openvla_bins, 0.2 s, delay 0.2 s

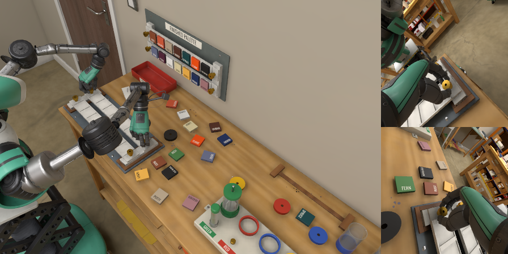R -184 57 1293, 0 68 73, 0 73 -68, 17, tips 16 31 123, 23 63 124, 6 62 124, -10 42 56, -22 42 51. L -489 -186 1518, 0 68 73, 86 -38 35, 17, tips 15 -30 124, 24 -63 125, 6 -62 124, -10 -43 56, -22 -42 51. Base. Camera 1042, -1 -68 -73

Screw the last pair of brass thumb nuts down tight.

128 128 128 128 127 127 53 128 125 128 128 131 128 128 130 128 128 127 128 128 128 128 128 128 128 128 128 126 53 128 130 128 128 126 128 128 126 128 128 128 128 128 128 128 128 128 128
